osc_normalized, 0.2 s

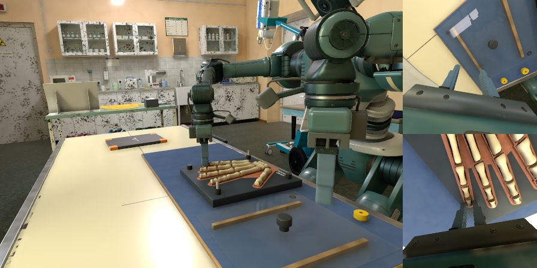R 487 -90 777, 0 0 -100, 35 94 0, 15. L 487 381 869, 0 0 -100, -72 -69 0, 46. Base. Camera 783 657 1034, -35 -91 -21, -93 37 -4

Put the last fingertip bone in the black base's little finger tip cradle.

[-0.005, -0.010, 0.040, 0.000, 0.000, 0.000, 0.56, -0.004, -0.114, -0.055, 0.006, 0.004, 0.000, 0.16, 0.000, 0.000, 0.000]
